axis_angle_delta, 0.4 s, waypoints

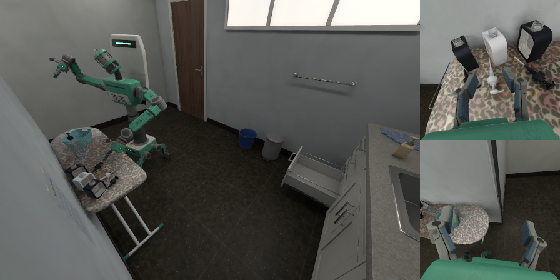R 357 -444 1210, 81 3 -58, -22 -91 -36, 116. L 682 555 847, 85 -5 -52, -6 -100 1, 50. Base. Camera 1066 1492 1560, -74 -35 -57, -44 90 2

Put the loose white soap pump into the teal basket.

right position: 0.0 0.0 0.0
left position: -0.3 0.5 -0.8; rotation: 0.16 0.91 0.39 1.7
base: 0.0 0.0 0.0
